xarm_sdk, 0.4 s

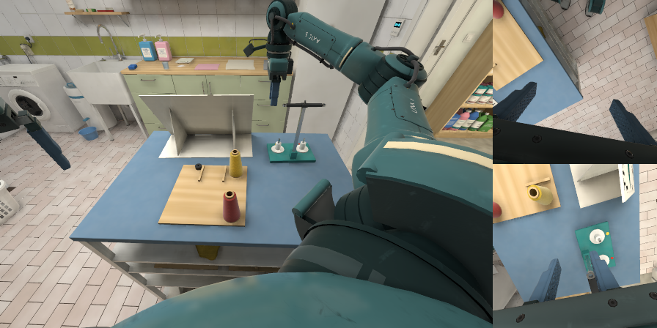R 443 -521 282, 0 0 -100, 70 -72 0, 44. L 460 69 318, 0 0 -100, 0 100 0, 110. Base. Head -44 42. Camera 90 -58 509, 54 -52 -67, -69 -72 0
right.set_servo_cartesian([443.2, -520.7, 282.1, 179.9, -0.1, 44.3])
right.set_gripper_position(342)
left.set_servo_cartesian([459.7, 69.0, 317.8, 180.0, 0.0, -179.9])
left.set_gripper_position(850)
base.move(0.0, 0.0, 0.0)
head.move(-43.9, 41.9)

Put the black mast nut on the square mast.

right.set_servo_cartesian([496.7, -445.1, 214.9, 180.0, -0.3, 41.0])
left.set_servo_cartesian([459.7, 69.0, 317.9, 180.0, 0.0, -180.0])
base.move(0.1, 0.0, 0.0)
